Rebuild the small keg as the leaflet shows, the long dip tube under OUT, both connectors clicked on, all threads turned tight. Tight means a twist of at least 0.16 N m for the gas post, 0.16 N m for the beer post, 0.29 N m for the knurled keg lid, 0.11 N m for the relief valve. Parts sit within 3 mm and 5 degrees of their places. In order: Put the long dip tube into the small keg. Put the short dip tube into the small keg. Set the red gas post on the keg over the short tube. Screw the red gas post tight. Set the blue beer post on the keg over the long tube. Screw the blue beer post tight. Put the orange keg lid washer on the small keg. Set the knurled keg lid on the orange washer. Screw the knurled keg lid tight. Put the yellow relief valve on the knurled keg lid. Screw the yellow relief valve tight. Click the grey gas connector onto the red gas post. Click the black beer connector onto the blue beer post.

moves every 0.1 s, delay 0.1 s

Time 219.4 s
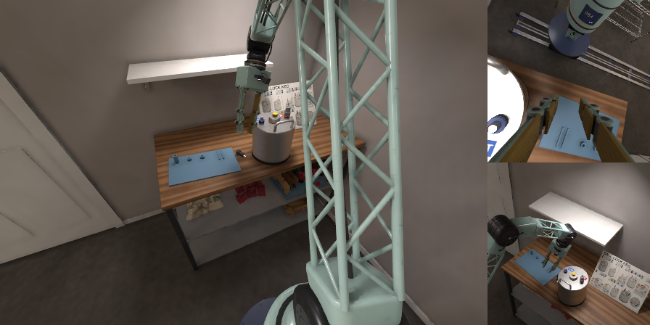C541 R500607433489594468420472447047e526470358

R492548529518485490500
R495551529514490493500
R496552528509495496500
R498549525
R499544521503500500500
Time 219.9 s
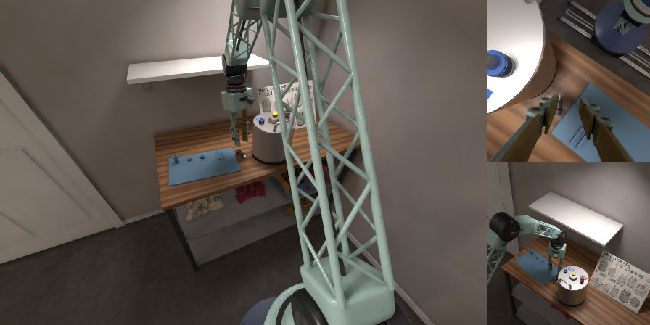C541 R495633448509599489434498425047e513478366

R502533514
R502522508
R503512502
R503506500
R502503499
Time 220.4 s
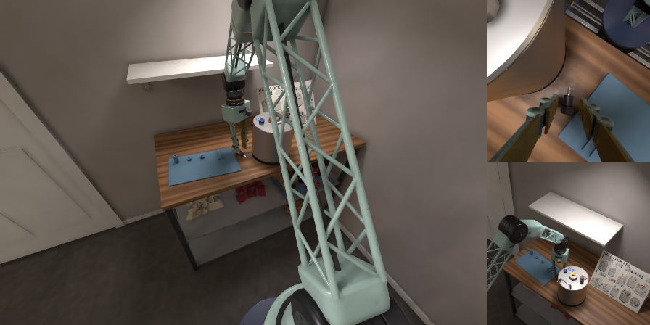C541 R494648455509599491434499425047e511488376

hold
hold
hold
R501504500501499500485
R501508499
